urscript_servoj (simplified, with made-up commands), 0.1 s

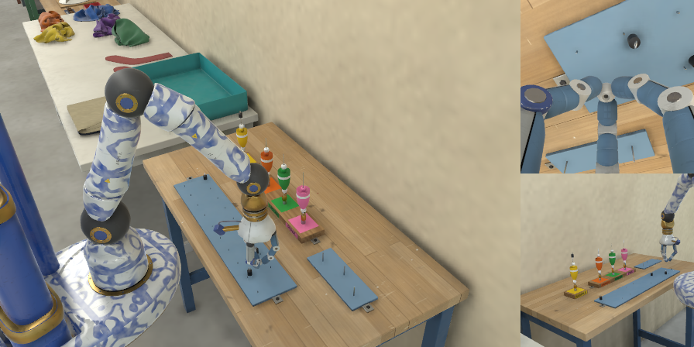R joints 43 15 2 127 -1 38 -62, 322 -231 87, 1 0 -100, 93 36 0, 10, tips 0 -14 146, 11 6 146, -11 6 146. Torso joints 513. Base. Camera -287 -910 979, 56 60 -57, 71 -71 -5
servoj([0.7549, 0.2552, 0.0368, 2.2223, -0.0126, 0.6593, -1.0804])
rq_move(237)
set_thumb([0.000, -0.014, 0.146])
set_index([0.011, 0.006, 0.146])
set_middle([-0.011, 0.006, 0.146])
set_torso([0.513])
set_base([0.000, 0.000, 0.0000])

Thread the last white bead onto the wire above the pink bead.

servoj([0.6859, 0.2427, 0.0624, 2.0938, -0.0184, 0.8089, -1.0010])
rq_move(255)
set_thumb([0.000, -0.004, 0.141])
set_index([-0.001, -0.001, 0.138])
set_middle([0.002, -0.001, 0.138])
